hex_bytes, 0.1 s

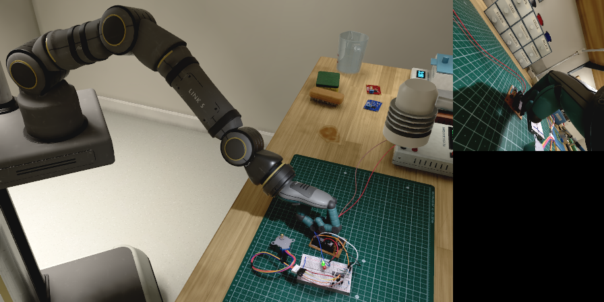R 173 536 500, 28 88 -38, 80 -44 -41, 0, tips 18 37 68, 15 40 105, 5 37 63. Camera 559, 0 58 82, 100 0 0

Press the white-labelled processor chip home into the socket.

7FC8007ED800800800FFF800800800800800800800800800
